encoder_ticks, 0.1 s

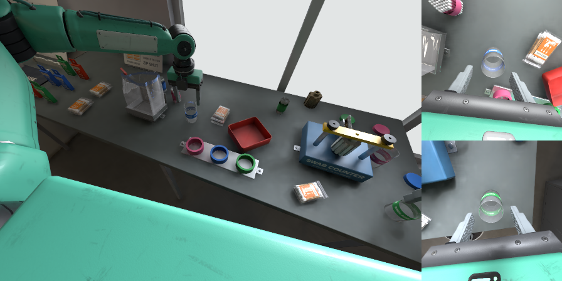R joints 93 99 -94 126 -91 90 -145, 365 -498 101, 0 0 -100, -14 -99 0, 70. L joints 109 42 -115 102 101 -76 56, 587 219 112, -1 1 -100, 0 -100 -1, 72. Torso joints 577. Base. Camera 125 16 538, 57 14 -81, 24 -97 0
3103,3180,983,3486,1015,3067,398,70,3286,2525,743,3208,3203,1182,2682,72,577,0,0,2048

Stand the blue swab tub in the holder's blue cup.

3071,3175,957,3485,982,3015,403,70,3286,2525,743,3209,3203,1182,2682,72,577,0,0,2048
